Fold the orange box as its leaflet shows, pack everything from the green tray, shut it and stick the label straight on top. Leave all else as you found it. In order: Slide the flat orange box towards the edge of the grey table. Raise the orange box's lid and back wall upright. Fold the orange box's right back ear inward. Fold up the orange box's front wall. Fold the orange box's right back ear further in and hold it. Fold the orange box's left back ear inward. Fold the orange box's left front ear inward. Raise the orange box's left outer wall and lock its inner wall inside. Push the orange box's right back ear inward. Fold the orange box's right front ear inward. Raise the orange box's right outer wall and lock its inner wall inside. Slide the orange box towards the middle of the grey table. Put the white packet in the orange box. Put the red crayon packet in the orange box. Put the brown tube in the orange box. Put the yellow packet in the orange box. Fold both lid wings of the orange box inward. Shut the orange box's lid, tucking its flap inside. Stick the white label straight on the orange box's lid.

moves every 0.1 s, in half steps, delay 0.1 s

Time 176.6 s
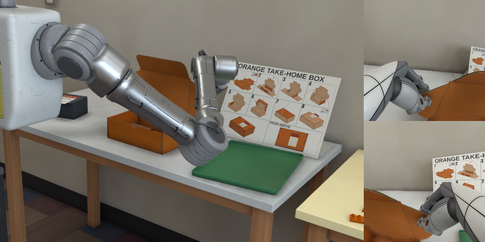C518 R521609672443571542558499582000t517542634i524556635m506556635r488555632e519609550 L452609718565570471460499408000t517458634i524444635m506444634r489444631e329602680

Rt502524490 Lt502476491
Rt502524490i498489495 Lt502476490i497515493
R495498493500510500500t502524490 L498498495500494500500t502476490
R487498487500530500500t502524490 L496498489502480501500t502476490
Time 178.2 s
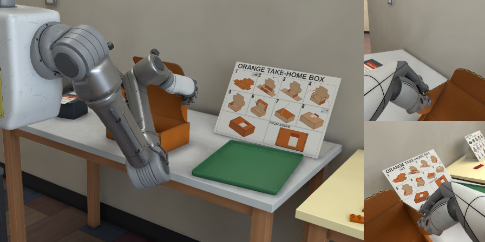C518 R504610663504562578600503493000t517542634i524558635m507556635r489552630e481636559 L451610701573562530539498408000t517457634i524442636m506444634r489447630e352628657

R452536489525514490500t501523490e468526457 L507534450515490483500t501477490i498518492m500503499e487536449
R458544486526510488500t501523491m499490495e460530442 L500542455517498484500t500478491e464532455
R461550483529508487500t502523490i498484494m499490496e460530431 L494546463519506485500t500479491m500505498e444526461
R467552481531508487500t502523490m499489495e455526429 L489548468523510485500t500479491i493521491e429518467
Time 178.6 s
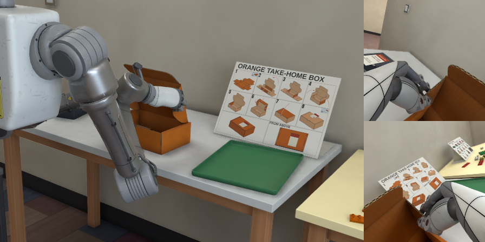C518 R498616659520545587598496480001t517543633i525561636m507559637r489552630e474641548 L449617694577548543546504411000t517457634i529439637m506443635r489448629e346635647

R475556479534508486500t502522490e450524430 L487550471525514486500t500479491i492522491e421510474
R481558479534510486500t502522490e456518440 L484552479529516486500t500479491e418502481
R486548484527508491500t502523490i497485494m499490495 L486544484523516489500t500479491
R492528494513502495500t502523490r500498499 L494526490512512495500t500479491
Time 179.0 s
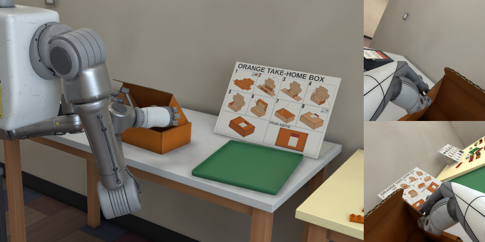C518 R495624655531523592595492470000t517543633i526559636m507558636r489554630e466645538 L446625690583533545542516411000t517458634i525439637m506443635r489448629e335637642

R496512500t502523490 Lt500478491m500504498
Rt502523490 Lt500477491
Rt503523490m499491496 Lt500477491
R498504504t503523490r500497499 L502500496t500488496i498511496m500502499
Rt503523490 L503500495t500499500i500500501m499500500
Rt503523490r500496498 L503498495t500501500m500499500r500499500
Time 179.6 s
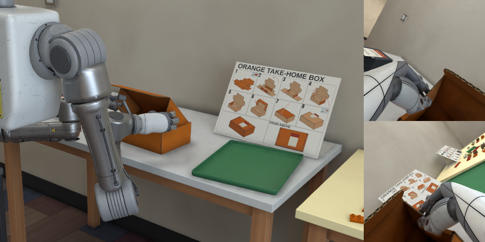C518 R494626654532519593595492469000t517543634i526559636m507558637r489554631e465645535 L446626690585529544540518410001t517459634i525439637m506443635r489448629e330636642

Rt503523490 L503498495i500500499m500499500
Rt503523490 L501496494t500501500i499501499m500499500r500498500
Rt503523490 L500496491i499500499m500498500r500498500
Rt503523490 L493496483t499505499i499497499m500494500r500494500
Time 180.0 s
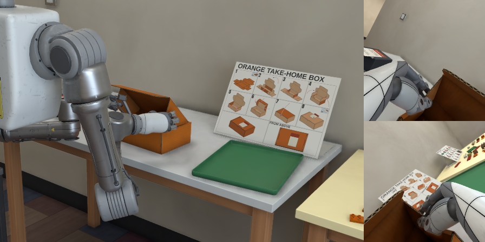C518 R495626654532519593595492469000t517543634i526559635m507557637r488554630e465645535 L446626689585530543539518410006t517460634i525436637m506442635r489446629e330636642

Rt503523490m499492496 L482498469t499508500i500492499m500491500r500489501
Rt503524490 L476498463t498510500i500491497m501489500r500486502
Rt503524490 L475498470t498511500i501490497m501489500r500485502e477500488
Rt503524490i496488495 L468498488t498511500i501492499m500489500r500488501e467492499
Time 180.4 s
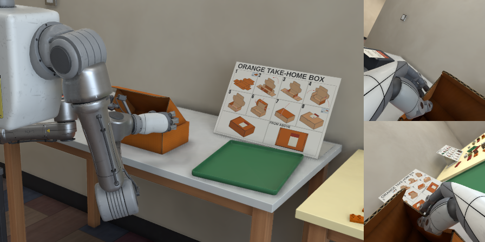C518 R494626655532519593595492469000t517543634i526558635m506557636r488554631e465645535 L442625684585530542539518410022t515468634i524428636m506432635r489435631e327637638

Rt503524489 L452498516t498511500i500492501m500490500r500488500e449482508
Rt503524489 L432498538t498511500i500492501m500490500r500488500e428472514
Rt503524489 L416498552t498510500i500491501m500490500r500488500
Rt503523489 L429496543t498510499i500491500m500489500r500489500e429472498
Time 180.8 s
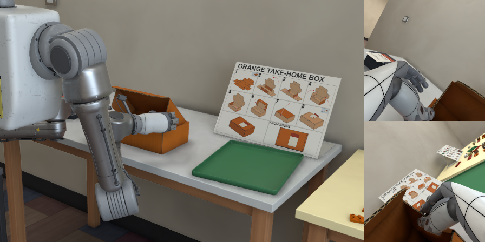C518 R494626655531519593595492470000t517543634i524558635m506557636r488554631e465645535 L431625688585531542538518409051t513484634i525416635m506417635r489416632e311632640

Rt503523490r501495498 L462496522502500501500t498510500i500490500m500489500r500489500
Rt502523490 Lt498511500i500490500m500490500r500490500
Rt502523490i499488495 Lt499506500
Rt502524489m500493496
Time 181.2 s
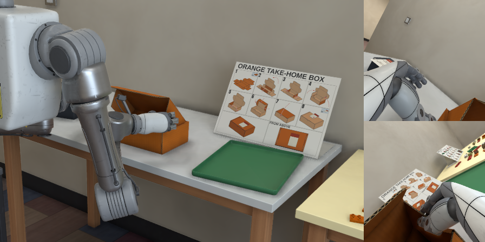C518 R494626655531519593595492470000t517543634i524558635m506557636r489554631e465645535 L423625692585531542538519409078t511497634i525402636m506403635r489402632e307630639

Rt502524489
Rt502523490 Lm500499500
Rt502523490m500493497
Rt502524490 L501500498
Rt502524490r500495497
Rt502524490
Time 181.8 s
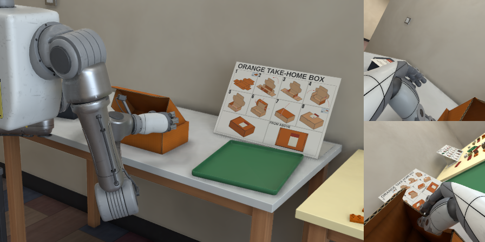C518 R494626655532519593595492470000t517543634i525558635m507557636r489554630e465645535 L424625692585531542538519410080t511498634i525401636m506401635r489401632e307630639

Rt502524490i497489496 L501498498
Rt502524489 L504488500498502504500
Rt502524489 L513438513496518525500e499454573
Rt502524489 L526388529495536547500e501398646
Rt502524489 L532370529493542555500e511358675
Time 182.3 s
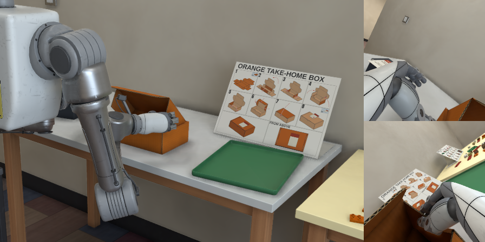C518 R494626655531519593595492470000t517543634i524558636m507557636r489554630e465645535 L425621693585537538533519408080t511498634i525401636m506401635r489401632e307627644

Rt502524489 L533384519492540552500e525348657
Rt502524489 L536406500493538550500e538356626
Rt502524489 L543430481494536548500e553374600
Rt502524489 L555458461495534547500e579400579
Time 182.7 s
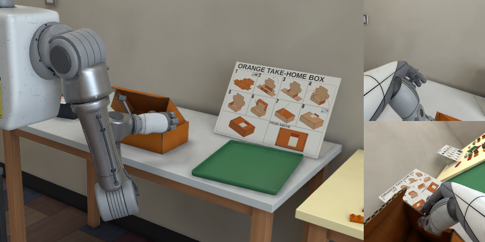C518 R494626655532519593595491470000t517543634i524558636m507557637r489554630e465645535 L431599697573567512497520402081t511498634i525401636m506401635r489401632e311598676

Rt502524489 L567478442493534546500e601422566
Rt502524489 L584492421493538550500e634430558
Rt502524489 L595500407492542556500
Rt502524489 L601502400491544558500
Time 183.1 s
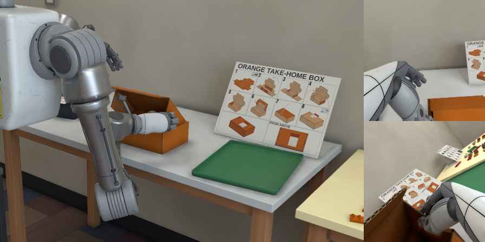C518 R494626655532519593595491469000t517543634i524558636m507557637r489554630e465645535 L446595683542590491463508407081t511498634i525401636m506401635r489401632e341577693

Rt502524490m499494497 L595502402493542555500
Rt502524490i499489496 L579502418494536544500
Rt502524490 L559506440495526533500
Rt502524489 L537518467496516521500
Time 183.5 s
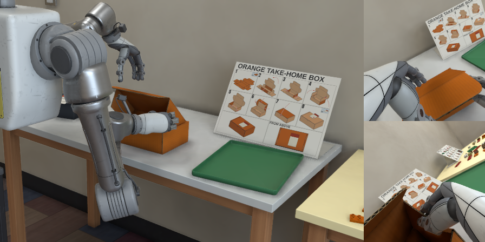C518 R494626655532519593595492470000t517543634i525558636m506557637r489554630e465645535 L462596666506598480442488419081t511498634i525401636m506401635r489401632e366568694

Rt502524489 L521530486497508510500
Rt502524489 L510534498
Rt502524489 L504532504500500500500e496514498
Rt502524489 L503520504
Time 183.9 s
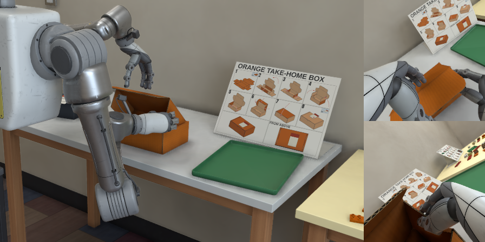C518 R494626655531519593595492470000t517543634i526558636m506557637r489554630e465645535 L467602662494597478438479425081t511498634i525401636m506401635r489401632e375568692

Rt502524489
Rt502524489 L498500499
Rt503524489
Rt503524489
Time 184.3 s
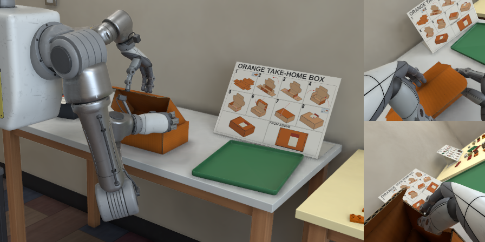C518 R494626655531519593595492470000t517543634i526558636m506557637r489554630e465645535 L468604662494597478438480424081t511498634i525401636m506401635r489401632e375569692

Rt503524489
Rt503524489r499494497
Rt503524489 L498498499
Rt503524489r500494497
Rt503524489i497489495
Rt503524489
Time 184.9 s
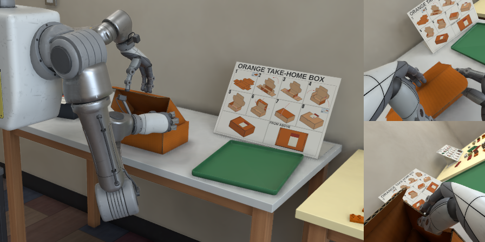C518 R494626655531520593595492470000t517543634i525558636m506557637r489553630e465645535 L467604663495597478438480424081t511498634i525401636m506401635r489401632e375569692

Rt503524489
R498500499t501512495i499495498m500497498r500497499
Rt500499500i501500500m500499500r499500500
R496498498m500501500r500501500
Ri500501500
R496496496t500500499m500501500r500501500
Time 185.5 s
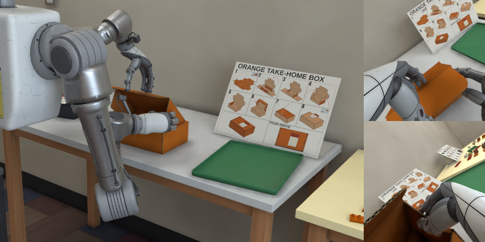C518 R494626655531520593595492470002t517541634i526560636m506559637r488555630e465645535 L467604663495597478438480424081t511498634i525401636m506401635r489401632e375569692

R492496489i499501500m500501500r500502500
R484496479t499496500i500505500m500505500r500505500
R476498468t498491500i500509499m500509499r500510500
R475498461t498489501i500510500m500511499r500514501
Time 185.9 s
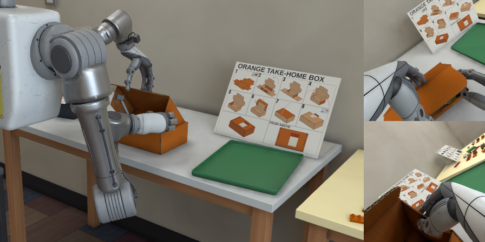C518 R492626652531520593595492470008t517538634i525563636m506562637r488558630e464646533 L467604663495597478438480424081t511498634i525401636m506401635r489401632e375569692

R478498462t498491500i500508500m500509499r500512501e493500470
R501498462t499496500r500508501e508496466
R530498457e523492458
R562498448e539488444
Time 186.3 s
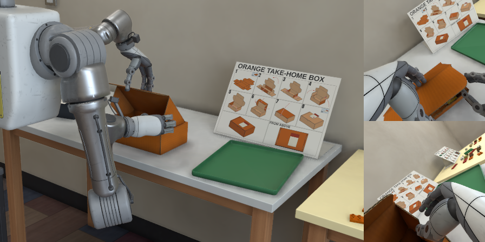C518 R491626643531520593595492470028t515528634i525573635m507573635r488573631e464645524 L467604663495597478438480424081t511498634i525401636m506401635r489401632e375569692

R580496437e552480432
R569496447e545480442
R537496471
hold
